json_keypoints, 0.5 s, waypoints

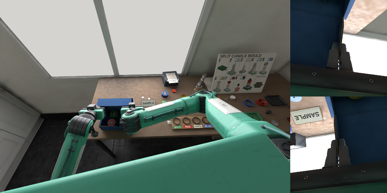R 499 -24 150, 78 -10 -62, 13 99 0, 3. L 533 169 152, 81 -14 -57, 18 98 0, 3. Base. Head -12 52. Camera 127 -15 709, 60 -13 -79, -21 -98 0
{"right": {"points": [405.7, -11.8, 223.8, 497.9, -35.4, 149.9, 500.9, -12.8, 149.9]}, "left": {"points": [436.5, 186.3, 221.2, 535.2, 180.2, 152.4, 531.2, 158.0, 152.3]}, "base": [0.0, 0.0, 0.000], "head": [-0.211, 0.907]}

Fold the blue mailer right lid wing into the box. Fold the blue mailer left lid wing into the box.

{"right": {"points": [371.8, 10.7, 175.8, 477.1, -27.0, 130.7, 483.0, -4.6, 131.8]}, "left": {"points": [400.4, 182.4, 175.8, 514.0, 182.4, 135.3, 512.1, 159.4, 136.6]}, "base": [0.0, 0.1, 0.000], "head": [-0.210, 0.907]}
